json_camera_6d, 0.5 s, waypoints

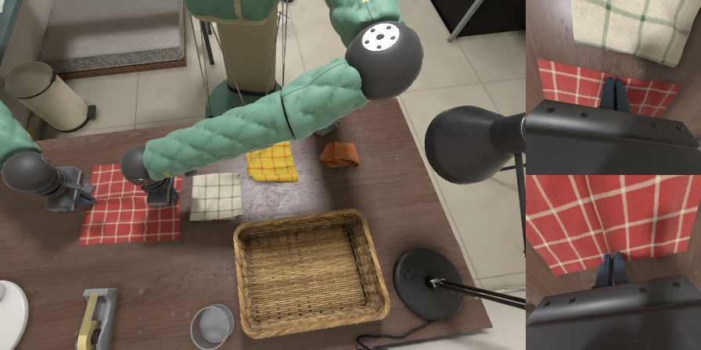R -501 76 765, 1 40 92, 8 91 -40, 6. L -258 62 767, 1 40 92, 5 92 -40, 3. Base. Camera 740, -1 -40 -92
{"right": {"position": [-0.501, 0.076, 0.765], "rotation": [0.997, -0.081, 0.021, 0.083, 0.915, -0.395], "gripper": 0.006}, "left": {"position": [-0.258, 0.062, 0.767], "rotation": [0.999, -0.047, 0.007, 0.046, 0.916, -0.398], "gripper": 0.003}, "base": [0.000, 0.000, 0.000]}

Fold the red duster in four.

{"right": {"position": [-0.502, 0.071, 0.753], "rotation": [0.997, -0.080, 0.019, 0.081, 0.917, -0.391], "gripper": 0.001}, "left": {"position": [-0.257, 0.057, 0.756], "rotation": [0.999, -0.050, 0.008, 0.049, 0.917, -0.395], "gripper": 0.004}, "base": [0.000, 0.000, 0.000]}
